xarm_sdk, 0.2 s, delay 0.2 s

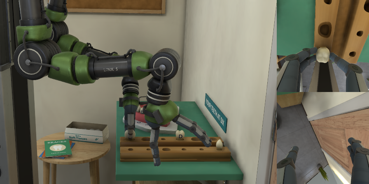R 488 -264 169, 50 -5 -87, 86 -9 50, 126, tips 0 -75 146, 12 74 147, -12 74 147. L 303 114 61, -1 0 -100, 17 -99 0, 29, tips 0 24 145, 12 -22 147, -12 -22 147. Base. Camera 473 -1195 581, -10 96 -27, 99 11 2
right.set_servo_cartesian([488.2, -264.0, 168.9, 150.0, 0.1, 84.3])
right.set_gripper_position(850)
right.move_thumb(0.0, -74.9, 145.6)
right.move_index(11.5, 73.7, 146.7)
right.move_middle(-11.5, 73.7, 146.7)
left.set_servo_cartesian([302.9, 114.3, 60.8, -179.7, 0.3, 9.7])
left.set_gripper_position(197)
left.move_thumb(0.0, 24.5, 145.2)
left.move_index(11.5, -22.1, 146.5)
left.move_middle(-11.5, -21.6, 146.9)
base.move(0.0, 0.0, 0.0)

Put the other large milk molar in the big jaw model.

right.set_servo_cartesian([488.3, -263.9, 169.0, 150.0, 0.1, 84.3])
right.move_index(11.5, 73.6, 146.8)
right.move_middle(-11.5, 73.6, 146.8)
left.set_servo_cartesian([302.8, 115.0, 69.9, -179.7, 0.3, 9.7])
left.set_gripper_position(91)
left.move_thumb(0.0, 14.1, 141.5)
left.move_index(11.5, -13.0, 144.4)
left.move_middle(-11.5, -13.0, 144.0)
base.move(0.1, -0.1, 0.0)
